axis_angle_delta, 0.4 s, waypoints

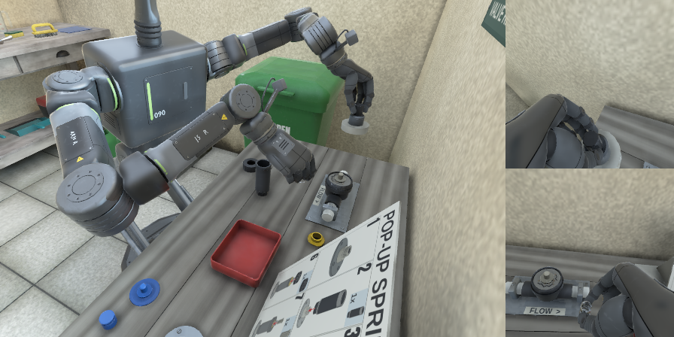R 520 50 118, 4 45 -89, 100 -8 1, 3, tips 15 35 124, 15 62 125, 7 44 63, -10 41 57, -22 41 52. L 524 327 195, 34 -20 -92, -50 -87 0, 18, tips 15 -29 124, 21 -61 126, 3 -61 125, -12 -55 122, -28 -56 109. Base. Camera 769 -434 511, -52 63 -58, 76 65 2

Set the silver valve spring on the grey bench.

right position: -0.8 -1.2 -8.0; rotation: 0.46 0.80 -0.39 0.7; gripper: 0.0; thumb: 0.1 1.1 -0.4; index: 0.2 -1.0 -0.4; middle: 0.0 0.0 -0.1; ring: 0.0 0.2 -0.1; little: 0.0 0.1 -0.1
left position: 0.0 0.1 0.0; gripper: 0.3; thumb: 0.1 -1.4 -0.4; index: 0.0 1.0 -0.3; middle: 0.0 0.5 -0.2; ring: 0.0 -0.1 0.0; little: 0.0 -0.1 0.0
